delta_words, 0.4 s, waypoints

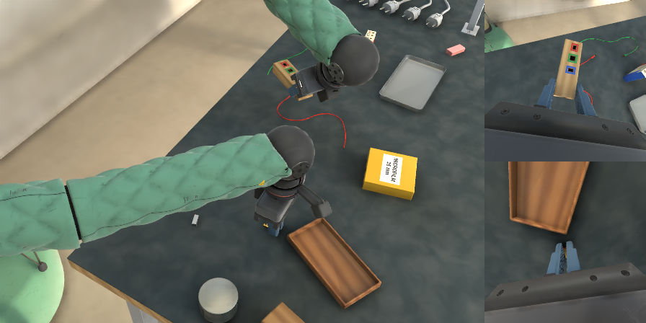R 77 799 563, -2 100 1, -48 0 -88, 7. L 139 683 837, -29 77 57, 89 0 45, 36. Camera 811, 1 74 68, 100 -2 0

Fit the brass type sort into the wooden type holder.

R left 18 up 77 away 13 tipaway 3 ccw 8 tipright 14 close 7 L left 54 up 10 near 43 ccw 26 tipleft 3 close 36
